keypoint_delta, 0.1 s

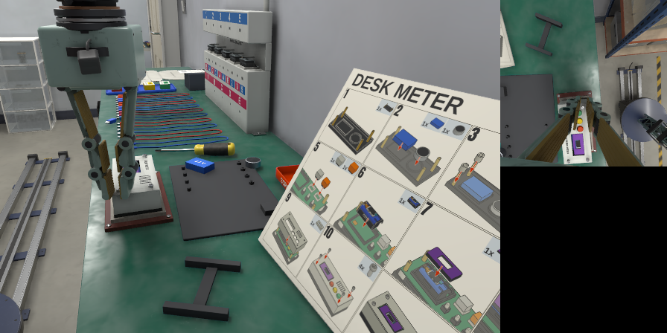R -215 267 544, 0 100 0, -100 0 -10, 15. Base. Camera 346, 1 40 92, 100 -1 0

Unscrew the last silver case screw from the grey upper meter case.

R495500500500500487502500513 B500500500
